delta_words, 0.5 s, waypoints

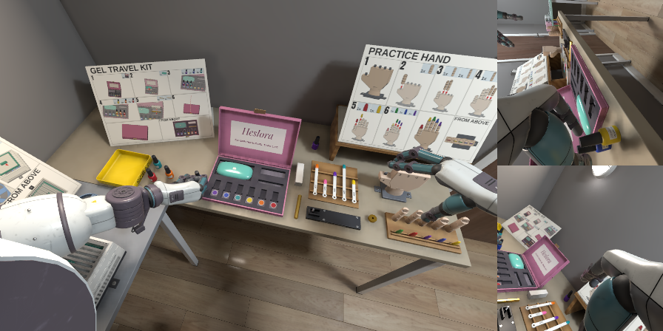R 389 490 281, -20 91 36, -44 -42 80, 119, tips 21 -14 152, 30 130 154, 6 130 155. L -183 680 433, 5 53 85, -100 0 6, 18, tips 21 -31 153, 23 -85 155, 9 -54 93. Base. Head 13 54. Camera 742, 0 81 58, 100 0 0

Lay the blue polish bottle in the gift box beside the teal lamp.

R right 0t500500500i500500500m500500500 L down 12 away 15 tipaway 0 close 15t500488500i501511500m500500501 B500500500
